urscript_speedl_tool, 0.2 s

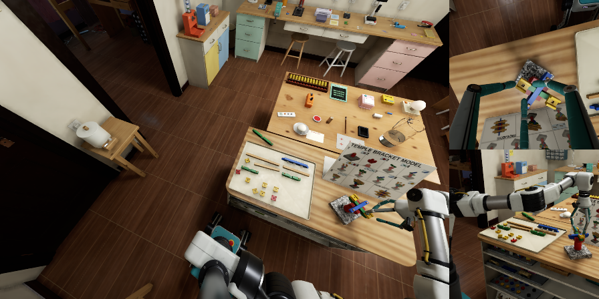R 751 829 79, 0 100 0, -41 0 91, 43, tips 0 -28 199, 24 14 200, -24 14 199. Base. Camera 1005, -1 88 48, 100 1 0

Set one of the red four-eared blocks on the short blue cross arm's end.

speedl(in_tool([0.134, 0.106, 0.003, 0.00, 0.00, -0.28]), a=5)
rq_move(192)
set_thumb([0.000, 0.000, 0.000])
set_index([0.000, 0.000, 0.000])
set_middle([0.000, 0.000, 0.000])
set_base([0.000, 0.000, 0.00])
